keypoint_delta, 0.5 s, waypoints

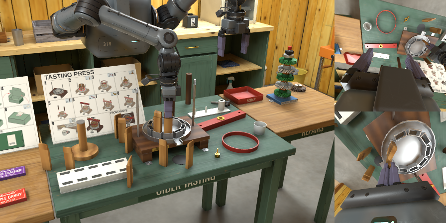R 8 567 1190, 0 100 -1, -10 1 100, 6. L 256 343 1286, 0 100 0, -92 0 -40, 94. Base. Camera 1518, 0 42 91, 100 -1 0

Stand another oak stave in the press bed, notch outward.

R500500499502500487498499518
